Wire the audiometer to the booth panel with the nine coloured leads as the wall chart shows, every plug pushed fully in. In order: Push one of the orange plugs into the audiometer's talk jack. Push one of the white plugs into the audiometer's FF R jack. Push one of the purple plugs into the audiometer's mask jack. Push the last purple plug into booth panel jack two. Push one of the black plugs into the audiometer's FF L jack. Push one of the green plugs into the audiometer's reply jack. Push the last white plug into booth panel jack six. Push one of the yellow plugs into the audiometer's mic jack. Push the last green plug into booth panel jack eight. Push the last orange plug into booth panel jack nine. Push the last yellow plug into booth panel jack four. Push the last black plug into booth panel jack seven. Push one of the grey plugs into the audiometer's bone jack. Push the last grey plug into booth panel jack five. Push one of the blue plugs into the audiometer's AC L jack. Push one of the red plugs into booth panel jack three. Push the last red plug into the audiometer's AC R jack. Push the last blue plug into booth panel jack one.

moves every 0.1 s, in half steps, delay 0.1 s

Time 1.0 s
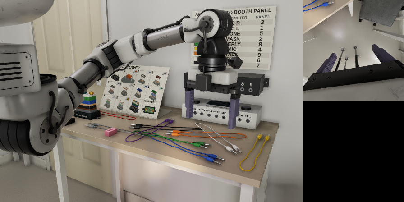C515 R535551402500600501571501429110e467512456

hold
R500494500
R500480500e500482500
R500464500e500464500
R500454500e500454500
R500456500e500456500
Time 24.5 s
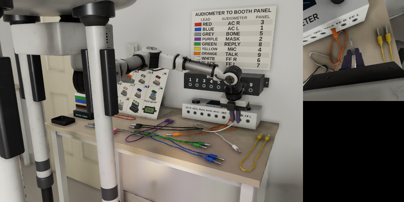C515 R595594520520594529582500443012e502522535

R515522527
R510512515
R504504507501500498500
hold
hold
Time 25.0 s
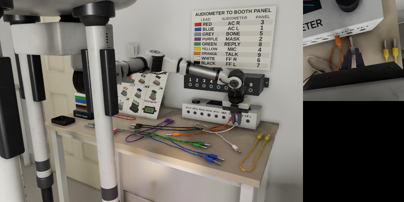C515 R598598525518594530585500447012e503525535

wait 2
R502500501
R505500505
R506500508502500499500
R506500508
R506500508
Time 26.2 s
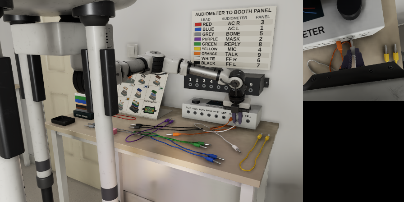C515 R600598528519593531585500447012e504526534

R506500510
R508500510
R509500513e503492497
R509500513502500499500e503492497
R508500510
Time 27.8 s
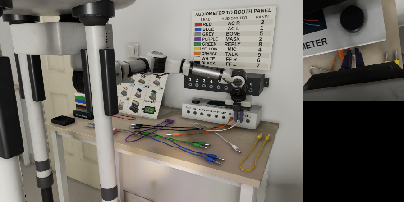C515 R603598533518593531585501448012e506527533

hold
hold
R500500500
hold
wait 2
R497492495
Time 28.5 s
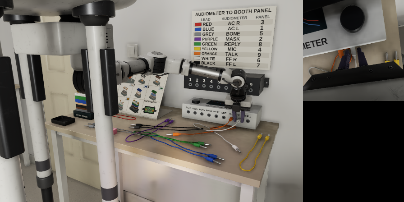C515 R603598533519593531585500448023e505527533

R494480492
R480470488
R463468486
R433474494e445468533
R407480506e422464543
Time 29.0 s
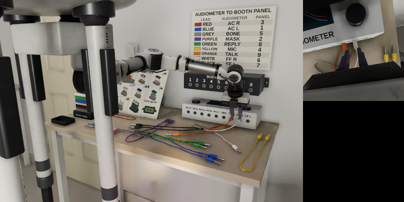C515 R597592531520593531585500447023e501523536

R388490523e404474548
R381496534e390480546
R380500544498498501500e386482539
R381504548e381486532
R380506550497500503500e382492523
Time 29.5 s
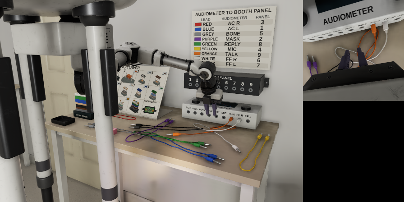C515 R567590538519593531585499448023e476516547

R380506552e380494515
R381506554e376490505
R384508553499498502500e381492496
R394510547e387494490
R408510539e407496485
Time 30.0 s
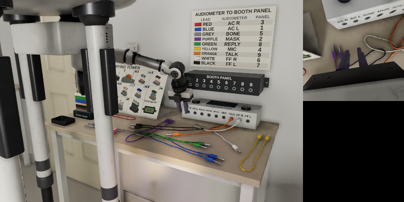C515 R536591551518594530586500448023e443514549

R439510527
R467510516
R488506507
hold
hold
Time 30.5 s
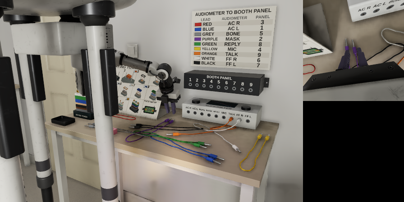C515 R524593556518594530586500448023e427514547

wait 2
R501510498
R499520496
R500534494
R499542496
R499542498e509520505
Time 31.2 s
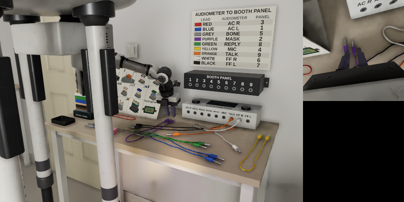C515 R524598555518594530586500448023e428517547

R499536498500498500500e507514504
R501524498
R500514500
R500508500
hold
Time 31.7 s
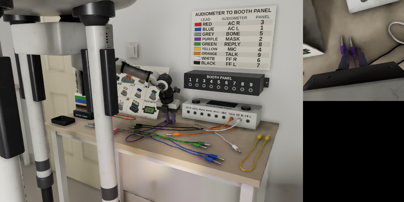C515 R524605554518594530586500449023e430521548

hold
R500500500499500502477
hold
hold
hold
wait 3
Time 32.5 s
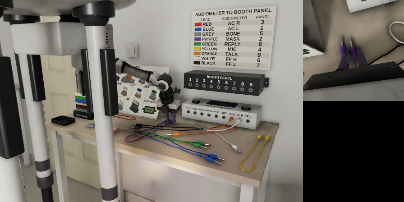C515 R524606554517594530586501449023e430521548

hold
hold
hold
hold
hold
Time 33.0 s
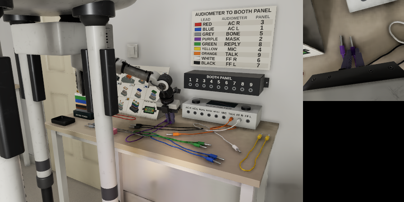C515 R524606554517594530586501449013e430521548

hold
hold
R500498500
R500488500
R502476499
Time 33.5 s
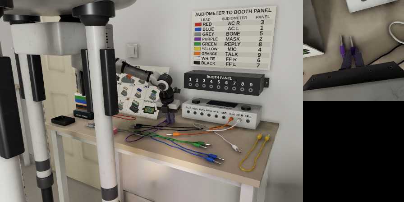C515 R524605554517594529586501449012e430521548

R515462492
R533452484501502498500e527474501
R562456469e560478506
R588466458e589488510
R604478454500502500500e612502508
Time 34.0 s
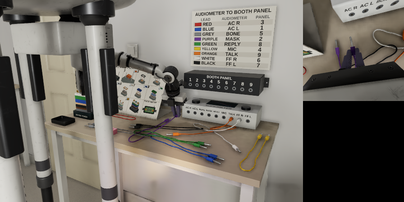C515 R534595550518594530586500448012e436516549

R609486457e613504502
R605496465501502498500e607508496
R596508477
R571518497
R546524515
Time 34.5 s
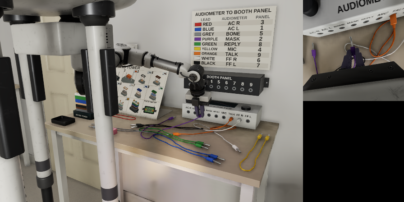C515 R561594542518594529585500447012e464518549

R524518519
R512512516
hold
hold
hold
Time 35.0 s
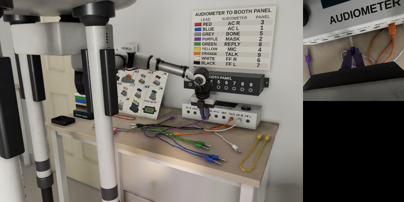C515 R566598545518594530585500447012e470522549

hold
hold
R501500502
R505500505
R506500508
R506498510
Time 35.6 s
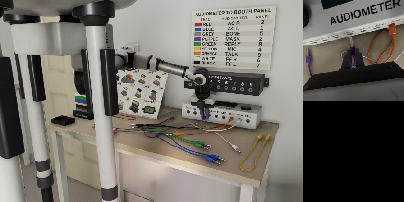C515 R566598546518594530585500447012e470522549

R506498510
R508500510
R508502510e507494498
R506500510e507494498
R506500508
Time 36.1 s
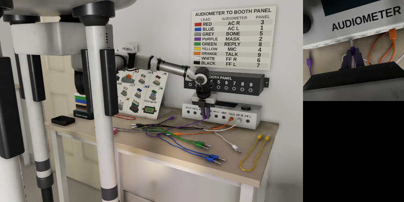C515 R568598548518594530585500447012e471522549

R506500508
R508500510
R509500513
R509500513
R509500513
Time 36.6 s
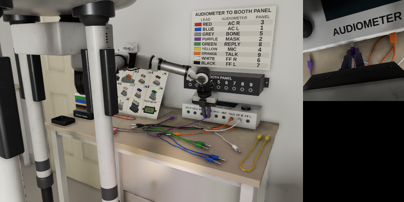C515 R569598550518594529585500447012e472522549

R510500515
R512500518
R513500520
R512500518
R508500515
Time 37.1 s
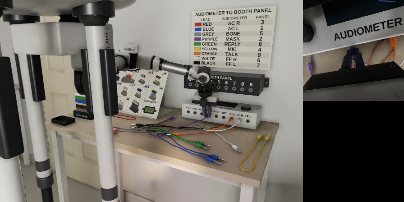C515 R570598552518594529585500447012e473523548

hold
hold
R503500505502500499511
R500500500
hold
hold
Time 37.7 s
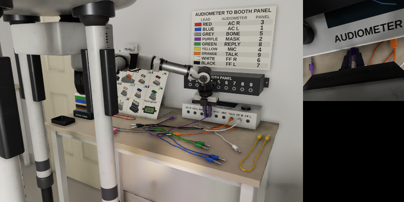C515 R571598553518594529585500447015e473523548

hold
hold
hold
R497492497
R494482492
R483472487e483476502
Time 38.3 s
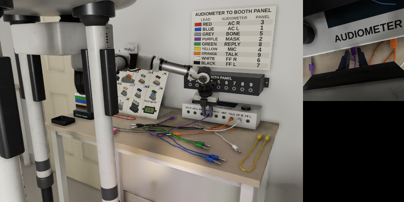C515 R570597553518594530585500447023e473523548

R469468485500502500500e468470504
R445470495500504500500e444474507
R424480512498506501500e423482510
R407490535498510501500e398486509
R401498550499516502500e389492505
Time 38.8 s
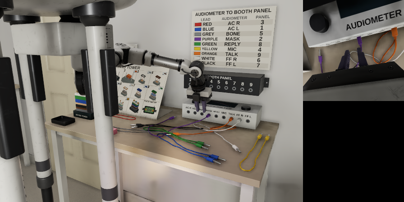C515 R559590552519594529584500445023e461517550

R399504557499520502500e387500498
R402508560498520501500e386506491
R411514559498518501500e402508487
R425514554500516500500e419510486
R449514536500512500500e451508489
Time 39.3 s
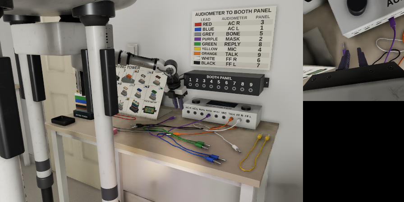C515 R533591566523594524573500432023e432517548

R472510519e477504494
R490506508499502502500e494502498
hold
hold
hold
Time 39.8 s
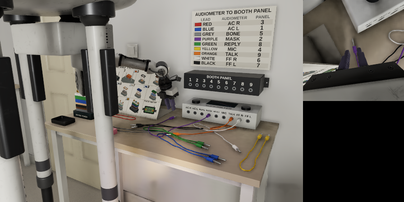C515 R526593570524595522569500428023e425518547

hold
R500510500
R500520500
R499534498
R499544498
R499544498
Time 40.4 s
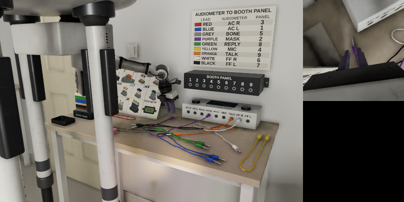C515 R526599570524595522569500428023e425521547

R500538500
R501526498e506506502
R500516500502500501500e506502502
R500506500
hold
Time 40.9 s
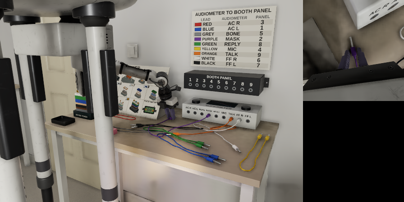C515 R526606570523594523569500428023e426525548

hold
R500500500500500500477
hold
hold
hold
hold
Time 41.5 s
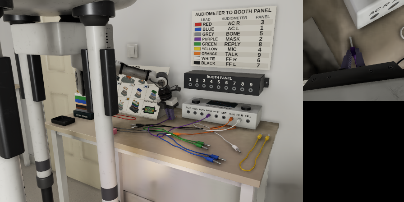C515 R526606570523594523569501428013e426525548

hold
hold
hold
R500490500
R501476498
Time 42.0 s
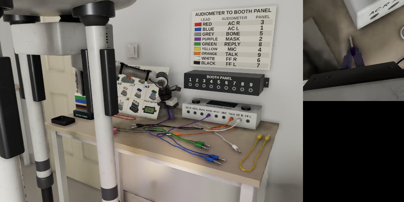C515 R526606570523594523569501428012e426525548

R503454488500496500500
R506434479501492498500e504460495
R518418465500486500500e511448497
R532406453500482500500e532444498
R549398451500482500500e548440499
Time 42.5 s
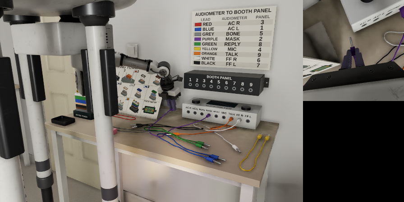C515 R528590565522594525575500434012e427517547

R562396457500482500500e563442499
R570400465501484498500e571448497
R571410476501486498500e573470499
R563436497500490500500e560504506
R550464514500494500500
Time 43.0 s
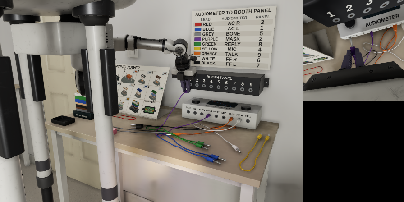C515 R545564556519594529584500445012e443504547

R532488521
R516500519
hold
R501502504
hold
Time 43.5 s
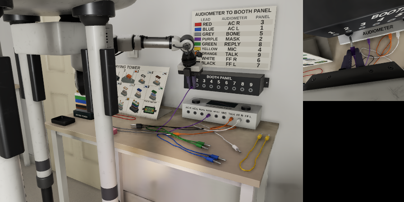C515 R551562560518594529585501447012e451506548

hold
R500500500
hold
hold
R501500502498498499500
R505500505
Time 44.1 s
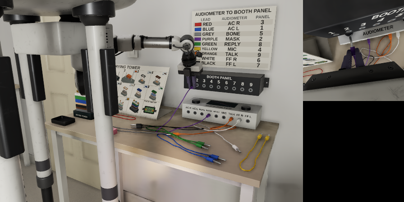C515 R551562560518594529585500447012e451506548

R506500508
R506500510498500501500
R506500508
R506498508
R506498508
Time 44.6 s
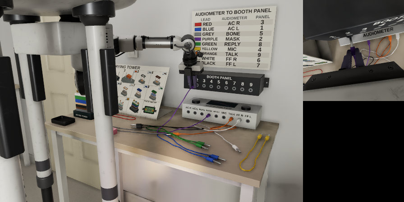C515 R553562562517595528585500447012e452507548

R506500510
R506500510
R506500510
R506500510
R506500510
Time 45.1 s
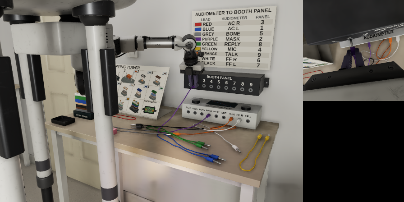C515 R554562565517594528585500447012e454508548

R506500510
R508500510
R509500513
R510500515
R509500513
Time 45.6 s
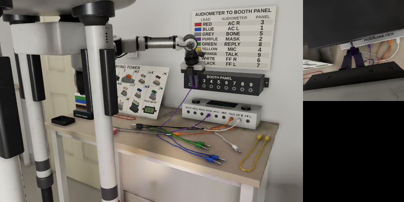C515 R555562566517595527585500447012e455509548

R510500515
R512500518502500499500
R512500518
R512500518e507494498
R510500517
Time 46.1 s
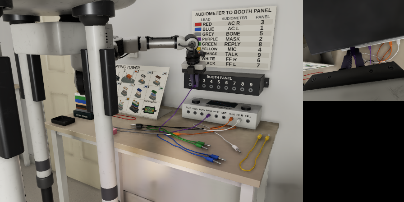C515 R557562569516595527585500448012e457509548

R510500515
hold
hold
R503502505503500497511
R500502500
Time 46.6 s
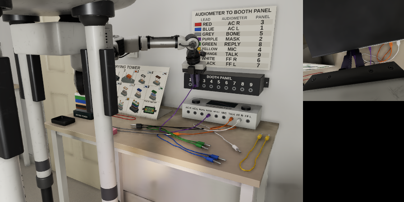C515 R557562569516595526585500448012e458509548

hold
hold
hold
hold
hold
